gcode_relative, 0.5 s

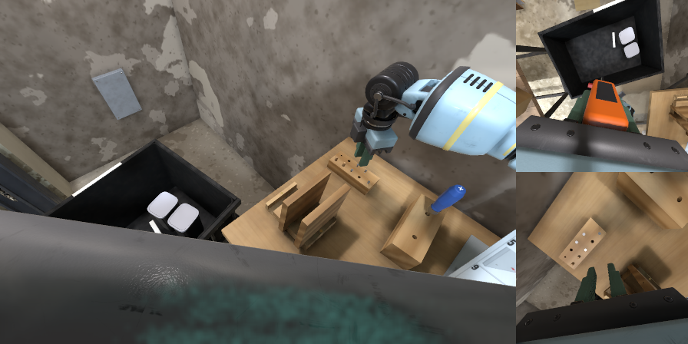R 530 -198 158, 0 -8 -100, -97 -26 2, 22. L 248 501 384, 0 1 -100, 49 -87 -1, 42. Base. Head 9 53. Camera 96 11 627, 59 9 -80, 15 -99 0

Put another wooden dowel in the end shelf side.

T1 G91 G1 X60.7 Y3.9 Z-51.3 A-8.7 B-2.6 C0.5 S21.9
T2 G91 G1 X0.0 Y0.0 Z0.0 A0.0 B0.0 C0.0 S31.8
